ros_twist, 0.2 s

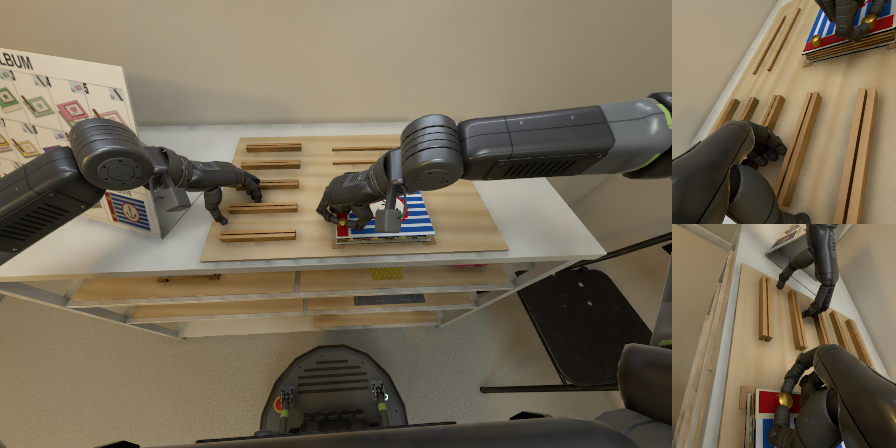R 399 -34 894, 0 0 -100, 46 89 0, 4, tips 17 33 106, 20 60 108, 7 45 63, -10 42 56, -22 42 51. L 460 187 883, 1 0 -100, -70 71 -1, 69, tips 15 -5 124, 21 -89 125, 5 -89 125, -13 -89 122, -27 -92 108. Base. Head -3 47. Camera 141 -4 1269, 57 -4 -82, -5 -100 1

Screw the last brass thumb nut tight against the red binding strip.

right_twist: {linear: {x: 0.000, y: -0.002, z: 0.000}, angular: {x: 0.00, y: 0.00, z: -1.42}}
right_gripper: {position: 0.000}
right_thumb: {thumb_x: 0.000, thumb_y: 0.000, thumb_z: 0.000}
right_index: {index_x: 0.000, index_y: 0.000, index_z: 0.000}
right_middle: {middle_x: 0.000, middle_y: 0.000, middle_z: 0.000}
right_ring: {ring_x: 0.000, ring_y: 0.000, ring_z: 0.000}
right_little: {little_x: 0.000, little_y: 0.000, little_z: 0.000}
left_twist: {linear: {x: 0.000, y: 0.000, z: 0.000}, angular: {x: 0.00, y: 0.00, z: 0.00}}
left_gripper: {position: 0.069}
left_thumb: {thumb_x: 0.000, thumb_y: 0.000, thumb_z: 0.000}
left_index: {index_x: 0.000, index_y: 0.000, index_z: 0.000}
left_middle: {middle_x: 0.000, middle_y: 0.000, middle_z: 0.000}
left_ring: {ring_x: 0.000, ring_y: 0.000, ring_z: 0.000}
left_little: {little_x: 0.000, little_y: 0.000, little_z: 0.000}
cmd_vel: {linear: {x: 0.000, y: 0.000}, angular: {z: 0.00}}
head: {pan: 0.00, tilt: 0.00}
